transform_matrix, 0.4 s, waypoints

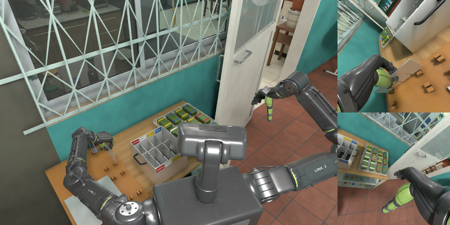R 345 -401 450, 0 0 -100, 100 0 0, 96, tips 15 -12 123, 21 106 124, 4 106 125, -13 107 122, -28 104 102. L 652 280 103, 18 -2 -98, -38 92 -8, 0, tips 15 -39 124, 24 -52 125, 7 -52 125, -10 -40 59, -21 -40 53. Base. Camera -328 207 1089, 75 -21 -62, -28 -96 -1
right matrix: 0.001 1.000 -0.002 0.345 1.000 -0.001 0.001 -0.401 0.001 -0.002 -1.000 0.450; gripper: 0.096; thumb: 0.015 -0.012 0.123; index: 0.021 0.106 0.124; middle: 0.004 0.106 0.125; ring: -0.013 0.107 0.122; little: -0.028 0.104 0.102
left matrix: -0.907 -0.381 0.177 0.652 -0.390 0.921 -0.016 0.280 -0.157 -0.083 -0.984 0.103; gripper: 0.000; thumb: 0.015 -0.039 0.124; index: 0.024 -0.052 0.125; middle: 0.007 -0.052 0.125; ring: -0.010 -0.040 0.059; little: -0.021 -0.040 0.053
base: 0.000 0.000 0.000

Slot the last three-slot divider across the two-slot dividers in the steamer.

right matrix: 0.001 1.000 -0.001 0.345 1.000 -0.001 0.000 -0.402 0.000 -0.001 -1.000 0.450
left matrix: -0.909 -0.384 0.165 0.648 -0.390 0.921 -0.009 0.270 -0.149 -0.072 -0.986 0.187; gripper: 0.001; thumb: 0.016 -0.053 0.119; index: 0.022 -0.046 0.122; middle: 0.006 -0.047 0.122; ring: -0.010 -0.041 0.057; little: -0.021 -0.041 0.052
